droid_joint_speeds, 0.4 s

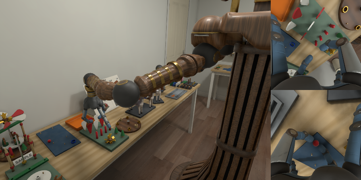R joints 55 58 -82 69 58 -85 13, 748 -467 11, 0 0 -100, 100 1 0, 27, tips 0 -24 162, 146 0 158, 0 23 163, -146 0 157. L joints 72 76 -95 94 76 -86 108, 648 519 146, -1 0 -100, -8 -100 0, 39, tips 0 30 163, 143 0 160, 0 -29 163, -146 0 157. Torso joints 387. Base. Camera -140 1082 711, 58 -73 -35, -79 -62 -2

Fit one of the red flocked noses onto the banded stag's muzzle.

[0.00, 0.00, 0.00, 0.00, 0.00, 0.00, 0.00, 0.93, 0.000, 0.013, 0.001, 0.000, 0.000, 0.000, 0.000, -0.014, 0.000, 0.000, 0.000, 0.000, 0.00, 0.00, 0.00, 0.00, 0.00, 0.00, 0.00, 0.79, 0.000, 0.000, 0.000, 0.000, 0.000, 0.000, 0.000, 0.000, 0.000, 0.000, 0.000, 0.000, 0.000, 0.000, 0.000, 0.000]
